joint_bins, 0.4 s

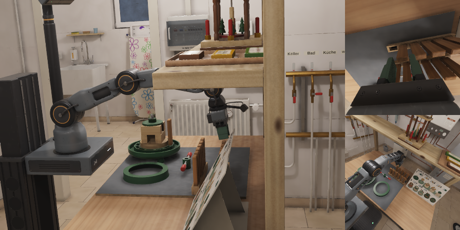R joints 3 60 41 0 69 -3, 717 -34 178, 17 0 -99, 0 -100 0, 34. Torso joints 585. Base. Camera 875 -1728 657, -20 95 -22, 98 19 -6

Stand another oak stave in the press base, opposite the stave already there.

128 131 133 128 120 128 92 128 128 128 128
